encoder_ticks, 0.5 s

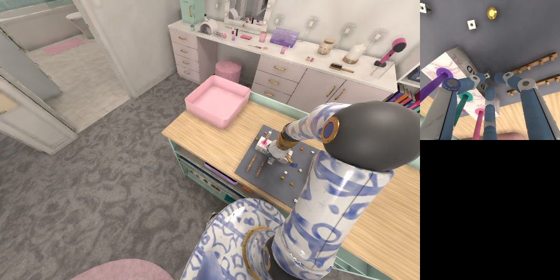R joints -27 24 -12 122 6 28 -108, 456 104 59, 12 -1 -99, -47 88 -7, 20, tips 0 -18 146, 16 9 146, -16 9 146. Torso joints 503. Base. Camera -1 190 715, 47 31 -83, 55 -83 0
1741,2324,1906,3438,2116,2361,821,20,0,-18,146,16,9,146,-16,9,146,503,0,0,2048

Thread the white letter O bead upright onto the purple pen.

1741,2324,1906,3438,2116,2362,822,17,0,-19,146,9,5,146,-17,10,146,503,0,0,2048
